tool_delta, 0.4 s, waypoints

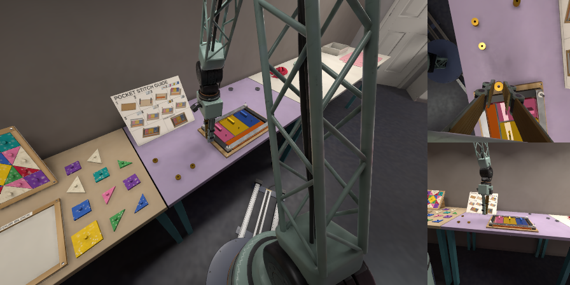R -24 594 587, -2 100 -1, -36 0 93, 25. Base. Head -13 48. Camera 705, 0 74 67, 100 0 0

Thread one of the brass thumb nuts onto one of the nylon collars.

R397511499500498481491 B500500500
